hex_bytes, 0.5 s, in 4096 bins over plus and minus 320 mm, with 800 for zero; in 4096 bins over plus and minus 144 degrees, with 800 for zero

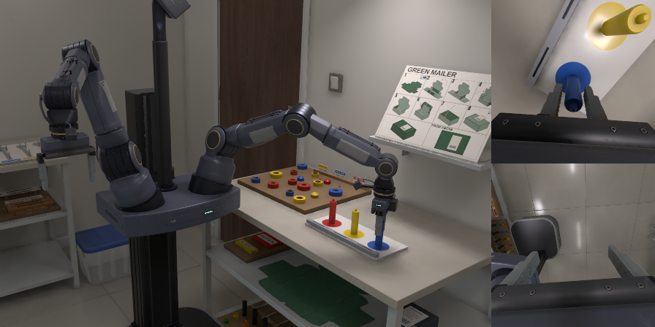R -456 428 1207, 0 100 0, -81 0 -59, 110. L 453 683 1481, 0 100 1, 47 0 88, 34. Base. Camera 754, 0 30 96, 100 -1 0

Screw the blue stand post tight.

80080080080080080000080080080080080080ED3F800800800
